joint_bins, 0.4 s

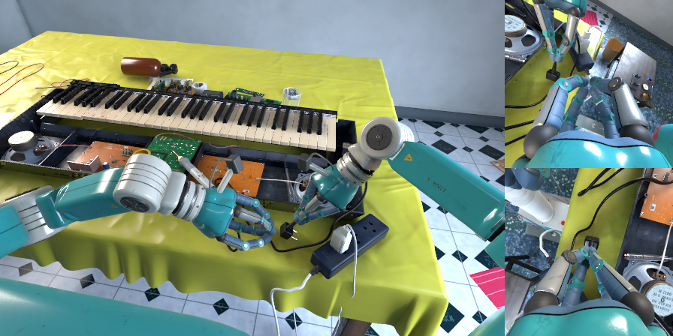R joints 73 72 -55 101 -59 79 -107, 458 -222 74, -17 54 -82, 83 -37 -42, 3, tips 0 -6 125, 3 0 127, 0 10 128, -6 0 128. L joints 69 15 -48 114 -127 63 -8, 375 -161 118, 15 -85 -50, -34 -52 79, 8, tips 0 11 123, 10 0 123, 0 -10 123, -10 0 123. Torso joints 250. Camera 36 -194 559, 74 13 -66, 18 -98 2

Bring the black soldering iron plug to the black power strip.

127 127 128 128 127 127 128 0 128 128 128 128 128 128 128 128 128 128 128 128 128 128 128 128 128 128 128 15 128 128 128 128 128 128 128 128 128 128 128 128 128
